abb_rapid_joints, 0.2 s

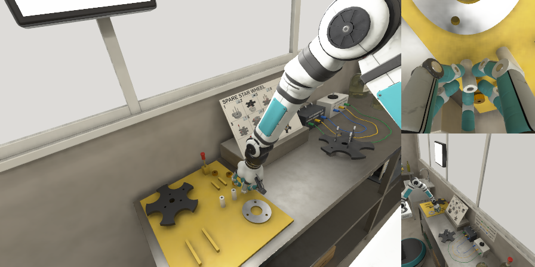R joints -2 32 120 2 9 -17, 589 19 873, 33 2 -94, 91 28 32, 27, tips 0 -21 147, 21 -7 146, 13 18 146, -12 17 147, -20 -7 147. Torso joints 701. Base. Camera 105 424 1489, 78 -39 -48, -52 -84 -16
MoveAbsJ [-1.8,31.7,120.0,2.3,9.1,-16.6], vmax, fine, tool0;
g_MoveTo 26.8;
Set_thumb [0.0,-21.2,146.5];
Set_index [21.2,-6.9,146.4];
Set_middle [13.3,18.3,146.3];
Set_ring [-12.0,16.5,146.9];
Set_little [-20.2,-6.5,146.7];
Set_torso [701.0];
Set_base [0.0,0.0,0.0];

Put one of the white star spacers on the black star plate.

g_MoveTo 19.5;
Set_thumb [0.0,-16.2,146.5];
Set_index [17.2,-5.9,146.4];
Set_middle [11.3,15.3,146.3];
Set_ring [-9.0,11.5,146.9];
Set_little [-15.2,-4.5,146.8];
Set_base [0.0,-0.1,0.0];
